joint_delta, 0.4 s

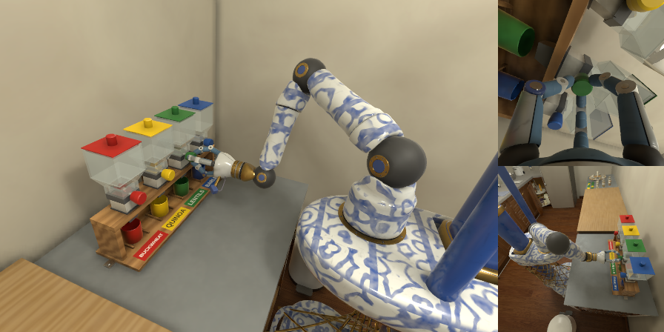R joints 44 65 28 126 -28 -84 -26, 619 -87 179, 100 -1 0, 0 0 100, 26, tips 0 -20 145, 19 11 145, -19 11 146. Torso joints 578. Base. Camera 209 567 609, 27 -82 -51, -93 -35 7

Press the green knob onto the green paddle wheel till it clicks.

R494501503482506514504485t500527484i465480474m536481472 B500500500
